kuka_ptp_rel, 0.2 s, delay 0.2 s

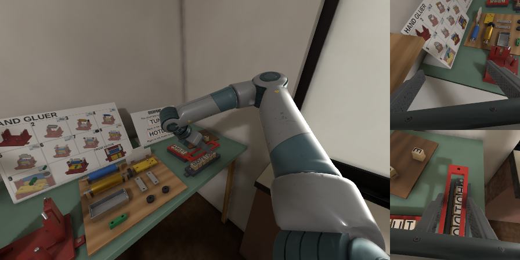R joints 126 46 -125 120 -94 108 148, 534 -424 83, 8 -67 -74, -99 -10 -1, 47. L joints 101 63 -54 87 -65 92 -25, 610 372 324, 42 -61 -67, -86 -50 -7, 128. Torso joints 458. Base. Head -38 25. Camera 127 -55 436, 71 -55 -43, -61 -79 0

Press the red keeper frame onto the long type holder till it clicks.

R: PTP_REL {A1 -0.83, A2 0.03, A3 -0.21, A4 0.42, A5 -0.62, A6 -0.36, A7 0.79}
R: GRIP(37.0)
